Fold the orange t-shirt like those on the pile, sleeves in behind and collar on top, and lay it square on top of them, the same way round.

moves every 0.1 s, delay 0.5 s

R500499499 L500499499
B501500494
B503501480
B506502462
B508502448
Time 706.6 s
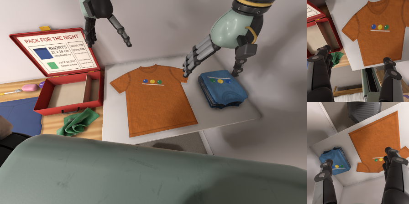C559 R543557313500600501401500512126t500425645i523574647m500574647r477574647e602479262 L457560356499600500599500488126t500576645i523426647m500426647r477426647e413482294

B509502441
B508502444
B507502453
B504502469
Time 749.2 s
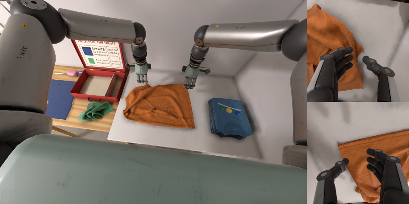C559 R554639371500600499488499401045t500468645i523530647m500530647r477530647e588535311 L485639380501599511512489599022t500521645i523480647m500480647r477481647e430535331

Lt500494498i500504499m500504499r500504499
Lt500502502i500501501m500500501r500499501
Lt500499500i500501500m500501500r500501500
Lt500505502i500499501m500498501r500498501
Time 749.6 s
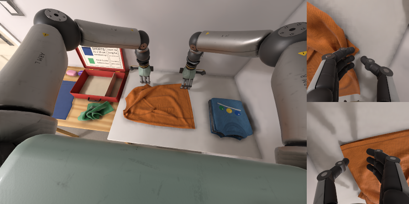C559 R554646375500600499488499401044t500468645i523530647m500530647r477530647e583541313 L487646385501599514512486598010t500513643i523485646m500486646r477486646e434540332

hold
L500498499
hold
hold
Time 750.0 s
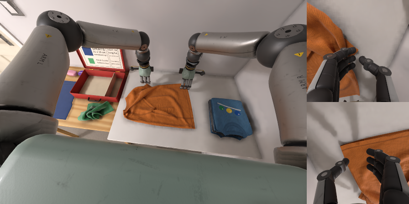C559 R553646375500600500488500401044t500468645i523530647m500530647r477530647e583541313 L487646385501599514512486598009t500513644i523486646m500486646r477487646e435541332

hold
R501504499500498500500 L500504499
R501509500500497500500 L500509499
R501511500499496500500 L500511499
R501511500499496500500 L501511498
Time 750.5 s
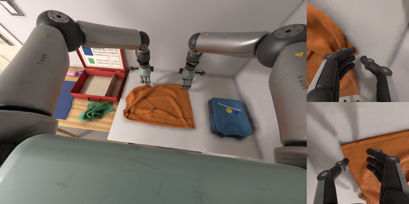C559 R553646375500600500488500401044t500468645i523530647m500530647r477530647e583541313 L487646385501599514512486598013t500516645i523486646m500486646r477486646e435541332

R501511500500496500500 L501510498
R501510499500496500500e495515502 L500510499
R502510499499496500500 L500510499
R502510499499496500500 L500510499500500499500
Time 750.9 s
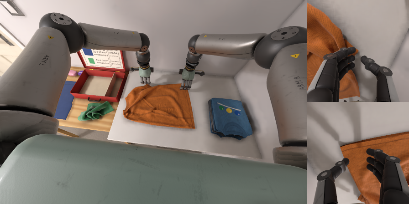C559 R554650376500600499493499400044t500468645i523530647m500530647r477530647e582543314 L487650385501599514512486598013t500516645i523486646m500485646r477486646e436543332

R500506499 L500506499
hold
hold
hold
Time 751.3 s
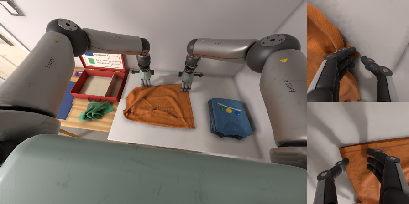C559 R554655376500600498498498400044t500468645i523530647m500530647r477530647e580548315 L488655385501599514512486598013t500516645i523486646m500485646r477486646e437546332

hold
hold
R500500499 L500500499
R500501499 L500501499
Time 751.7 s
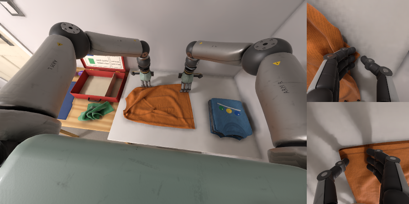C559 R554657376500600498500498400044t500468645i523530647m500530647r477530647e579550315 L488657385502599514512486598013t500516645i523486646m500485646r477486646e437548332

R500502498 L500501499
R500502498 L500501499
R500502498 L500502499
L500502499
R500502498 L500502499
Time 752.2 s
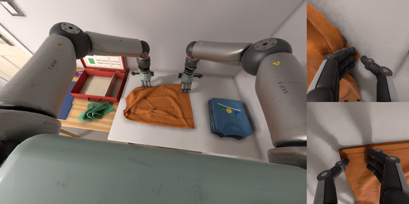C559 R554657376500600498500498400044t500469645i523530647m500530647r477530647e579550315 L488657385502599514512486598013t500516645i523486646m500485646r477486646e437548332

hold
L500501500
Rt500500499
Rr500499500 L500501499
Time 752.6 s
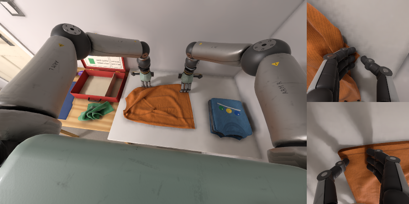C559 R554658377500600498500498400043t500469645i523530647m500530647r477530647e579550315 L488658385502599514512486598013t500516645i523486646m500486646r477486646e437549333

hold
Lm500499501
Rm500499500
Rt500501501
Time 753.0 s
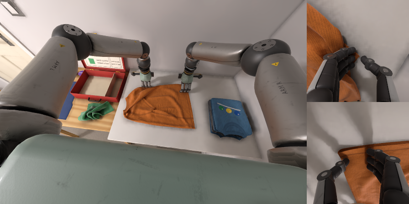C559 R554658377500600498500498400043t500469644i523530647m500530647r477530647e579550315 L488658386502599514512486598012t500516645i523486646m500486646r477486646e438549333

Rt500502501i500497500m500497500r500497500 L499501500
R500502498t500503500r500497499 L499502501m500498501
Rt500511498i500493499m500493499r500493499 L499502502
Rt500520494i500489497m500489497r500489497 L499501504
Rt500523492i500487496m500487496r500487497 L499502506
Rt500518493i500489497m500489497r500489497 L498502507
Rt500512497i500492499m500492499r500491499 L498501507
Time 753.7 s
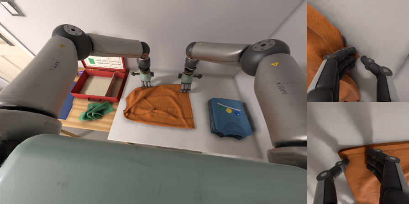C559 R554658377500600498500498400041t500470645i523528647m500528647r477528647e579550315 L488658386502599514512486598012t500516645i523486646m500486646r477486646e438549333

R500501499t500504500 L498501506
Rt500501502i500497501m500497501 L497501507
Rt500498503r500499501 L498501507m500499501
Rr500499501 L498501507
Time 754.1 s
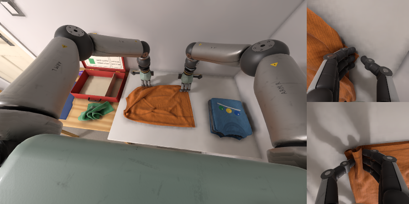C559 R554659376500600498500498400008t500490638i523516643m500516643r477516644e579551315 L488658389502599514512486598013t500516645i523486646m500485646r477486646e439550333

R500502499t500498502i500499501m500498501r500499501 L498501507
Rt500501500i500498500m500497500r500498500 L498502507
L498501507
R501502500t500507498i500495499m500494499r500495499 L498501507
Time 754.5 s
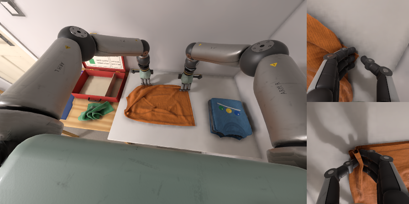C559 R554659376500600498500498400002t500493639i523512644m500513644r477511644e579551315 L487658392502599514512486598013t500516645i523486646m500485647r477486646e441550333

Rt500507497i500495499r500495499 L498502508
R500501499t500511495i500493498m500492498r500493498 L498501508m500500501
Rt500511494i500494498m500490497r500494498 L498501507
Rt500512495r500494499 L498501506
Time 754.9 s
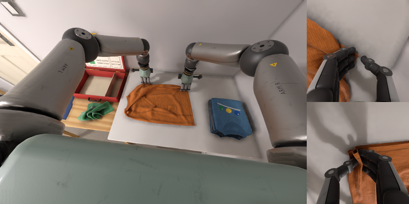C559 R554659377500600498500498400002t500492641i523510644m500511645r477510644e578551316 L486658396502599514512486598013t500516645i523486646m500485647r477486646e444551333

R500502498i500496499m500489497 L498501506
Rt500512494r500496499 L498502507
R500502498t500512494i500496499m500487496r500496499 L498501507
Rt500513494 L498501507
